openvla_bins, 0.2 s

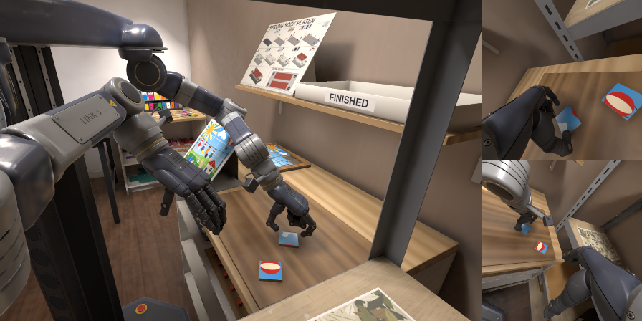R -94 106 478, -1 92 39, 97 11 -23, 96, tips 15 -12 123, 21 106 124, 4 106 125, -13 107 122, -28 104 102. L 126 189 648, -2 92 39, -95 -14 28, 36, tips 15 -12 112, 15 -82 113, 6 -44 74, -10 -40 66, -22 -39 59. Base. Camera 458, 1 -92 -39

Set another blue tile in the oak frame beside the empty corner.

128 128 128 128 128 128 255 128 128 128 128 128 128 128 128 128 128 128 128 128 128 128 128 129 128 128 109 119 96 128 128 128 128 128 128 128 128 128 128 128 128 128 128 128 128 128 128
